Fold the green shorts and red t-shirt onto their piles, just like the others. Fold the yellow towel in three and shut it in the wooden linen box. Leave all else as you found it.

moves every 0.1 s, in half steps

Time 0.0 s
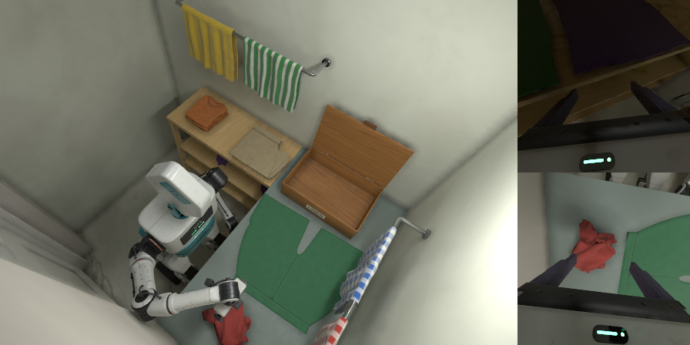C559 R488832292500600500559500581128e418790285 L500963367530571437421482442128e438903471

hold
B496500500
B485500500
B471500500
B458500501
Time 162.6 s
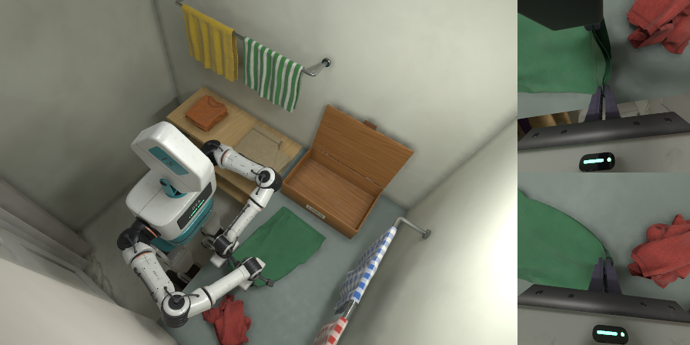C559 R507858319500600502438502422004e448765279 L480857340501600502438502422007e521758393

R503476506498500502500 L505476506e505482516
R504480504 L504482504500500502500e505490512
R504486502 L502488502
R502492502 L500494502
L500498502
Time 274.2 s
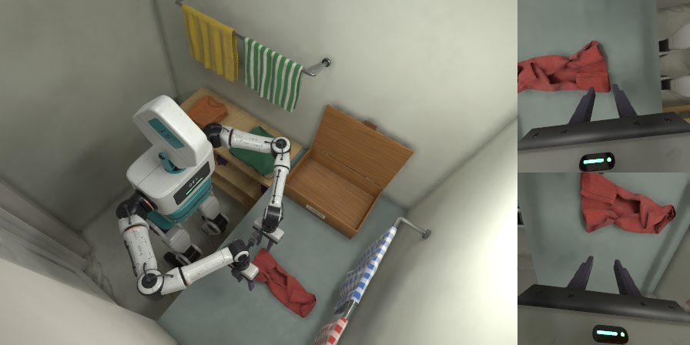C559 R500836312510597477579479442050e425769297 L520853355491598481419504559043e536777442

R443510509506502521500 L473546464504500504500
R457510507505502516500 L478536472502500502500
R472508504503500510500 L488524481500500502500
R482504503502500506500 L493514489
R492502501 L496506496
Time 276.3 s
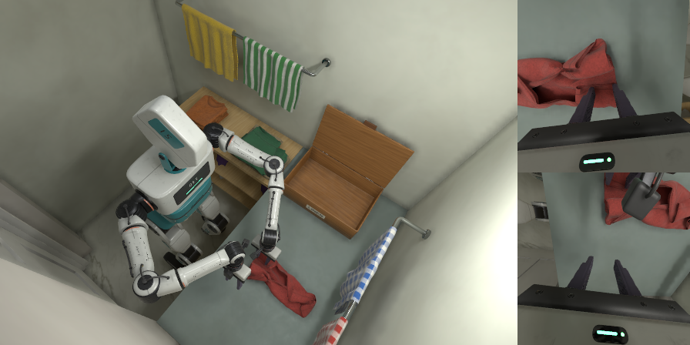C559 R489838314497598481580491441050e423769296 L521871347495600493419500559043e529786425

hold
hold
hold
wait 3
L500502500
L500504500
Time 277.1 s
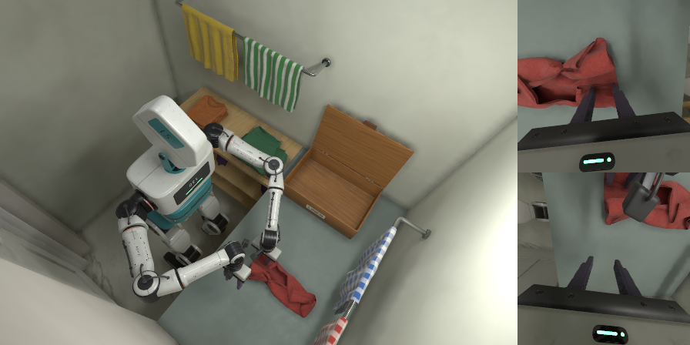C559 R489838314497598481580491441050e423769296 L521871347495600493419500559040e528787425

L500504500
L500504500
L500504500
L500504500
L500504500
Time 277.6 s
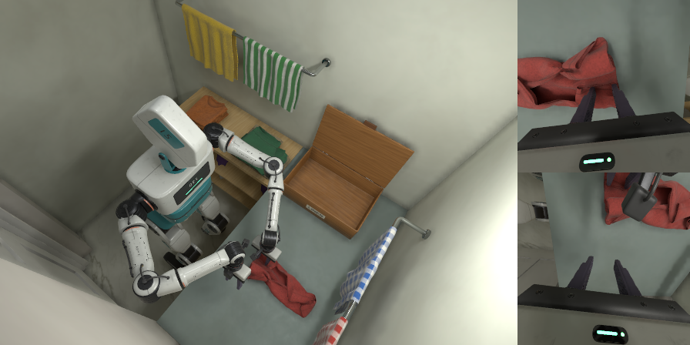C559 R489838314497598481580491441050e423769296 L521872347495600493419500559040e528787424

L500504500500500500495
L500504500
L500504500
L500506500
L500506500
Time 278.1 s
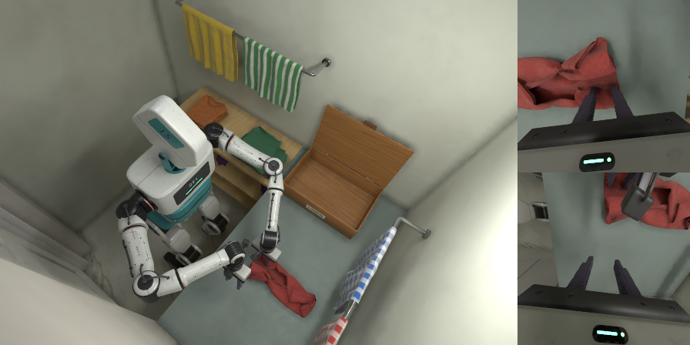C559 R489838314497598481580491441050e423769296 L521873347495600493419500559035e528788424

L500506500
L500506500500500500495
L500506500
L500506500
L500508500
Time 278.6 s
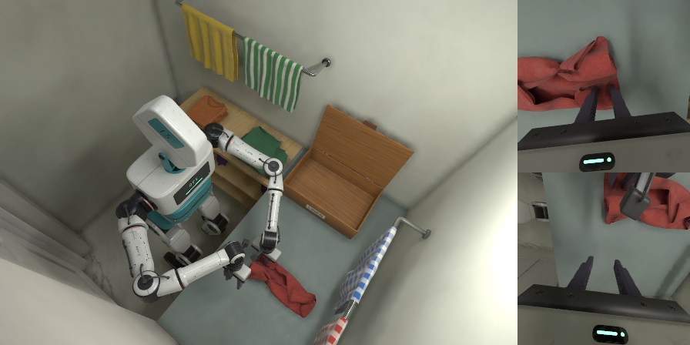C559 R489838314497598481580491441050e423769296 L521875347495600493419500559030e528789424

L500508500500500500496
hold
hold
hold
L500506500500500500494
hold
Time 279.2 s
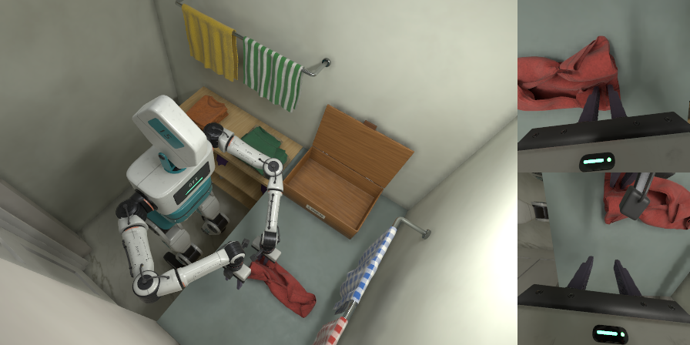C559 R489838314497598481580491441050e423769296 L521875347495600493419500559021e528789424

hold
L500508502
L500508502500500500495
L500506500
L500506500
hold
L500506500500500500492
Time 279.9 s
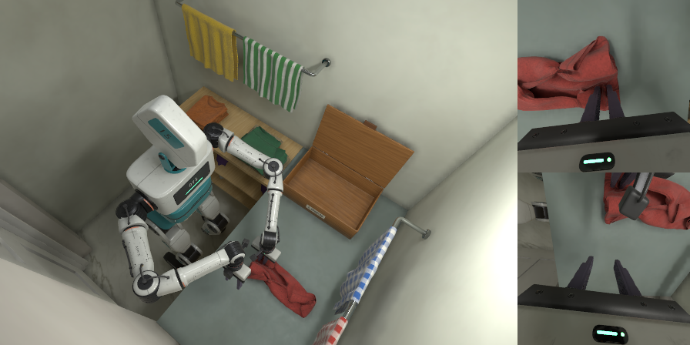C559 R489838314497598481580491441050e423769296 L521875347495600493419500559016e528789424

L500506500500500500492
L500508500500500500495
hold
L500506500
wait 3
L500498502
L502494502
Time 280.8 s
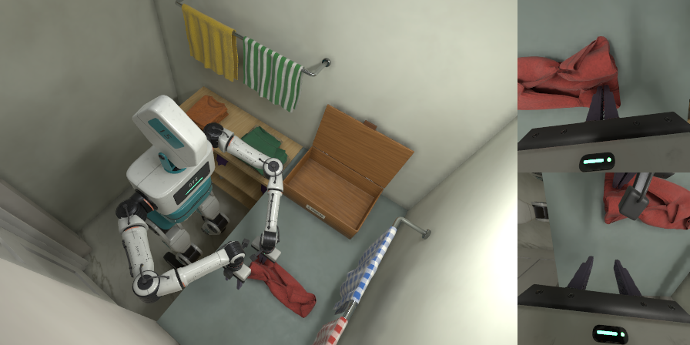C559 R489838314497598481580491441050e423769296 L521875347495600493419500559004e528789424

L504484504
L503472508
L507460513502502502500
L510454519
L516456527
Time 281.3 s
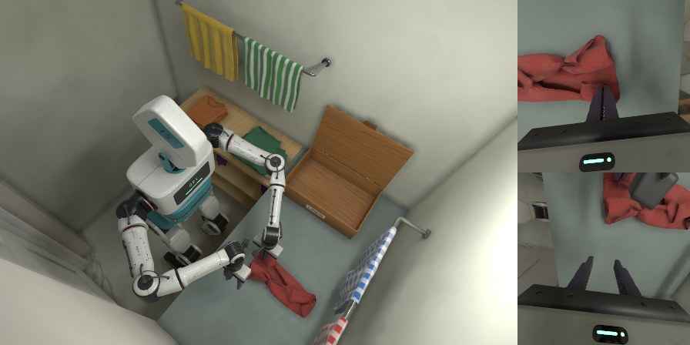C559 R489838314497598481580491441050e423769296 L523867350494600493420499560004e530785428

L521462536500500500500
L525470540
Re500500500 L527476542e517480541
L526482546e515484541
L528484546e514490547
